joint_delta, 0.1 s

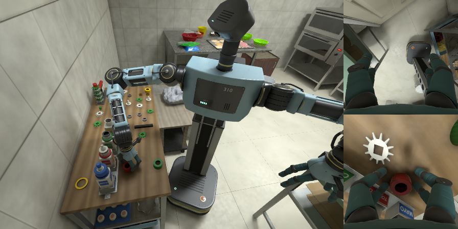R joints 42 79 -69 117 69 -70 -34, 366 -337 884, 0 0 -100, 28 96 0, 56, tips 19 -36 131, 19 36 131, -19 36 131, -19 -36 131. L joints 106 86 -89 124 -79 104 -50, 362 340 1140, 0 0 -100, 0 -100 0, 112, tips 19 66 131, 19 -66 131, -19 -66 131, -19 66 131. Torso joints 781. Base. Camera 724 -18 1628, -72 -22 -66, -33 94 5

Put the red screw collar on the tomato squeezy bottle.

R500500500499500500494485t500512500i500488500m500488500r500512500 B500500500
